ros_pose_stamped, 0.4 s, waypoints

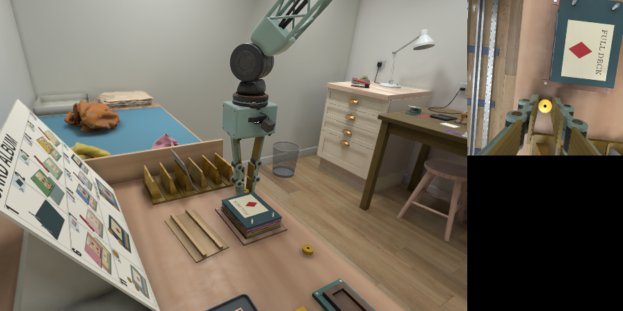R 562 -741 828, 0 0 -100, 100 -2 0, 23. Base. Camera 927 -168 1218, -45 -80 -40, -88 48 3
pose: {position: {x: 0.5624, y: -0.7407, z: 0.8284}, orientation: {x: -0.715, y: -0.699, z: 0.000, w: 0.000}}
gripper: {position: 0.0226}
base: {forward: 0.0000, left: 0.0000, turn_left: 0.000}

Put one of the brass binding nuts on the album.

pose: {position: {x: 0.5623, y: -0.7403, z: 0.8566}, orientation: {x: -0.654, y: -0.756, z: 0.002, w: 0.000}}
gripper: {position: 0.0180}
